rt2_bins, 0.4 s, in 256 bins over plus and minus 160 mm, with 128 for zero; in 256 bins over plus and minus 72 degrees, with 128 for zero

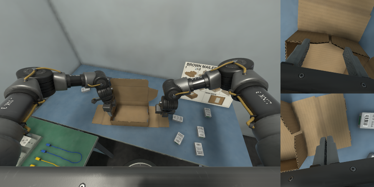R 461 -150 102, 23 -2 -97, -6 -100 0, 2. L 499 202 80, -1 1 -100, 100 -6 -1, 69. Base. Head 0 52. Camera 120 -3 752, 62 0 -79, 0 -100 0

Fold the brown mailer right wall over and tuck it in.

0 99 86 91 125 143 127 255 128 128 128 128 128 128 93 128 128 128 128 128
